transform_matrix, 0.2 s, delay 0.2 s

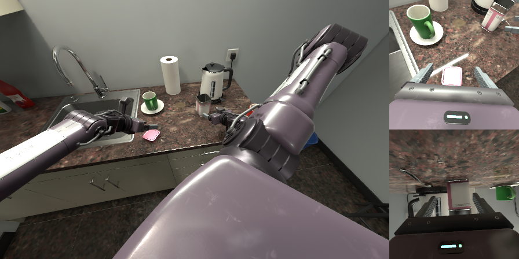R 330 -590 60, 78 -45 -44, 50 86 1, 90. L 536 -289 111, 13 -69 -71, -98 -18 0, 102. Camera 97 -68 580, 36 -53 -77, -83 -56 0
right matrix: -0.379 0.504 0.776 0.330 0.230 0.864 -0.448 -0.590 -0.896 0.008 -0.443 0.060; gripper: 0.090
left matrix: 0.131 -0.983 0.126 0.536 -0.696 -0.182 -0.695 -0.289 0.706 0.003 -0.708 0.111; gripper: 0.102

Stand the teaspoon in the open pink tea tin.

right matrix: -0.652 0.551 0.521 0.292 0.445 0.834 -0.326 -0.622 -0.614 0.020 -0.789 0.067; gripper: 0.038
left matrix: 0.130 -0.983 0.126 0.537 -0.696 -0.182 -0.695 -0.289 0.706 0.003 -0.708 0.115
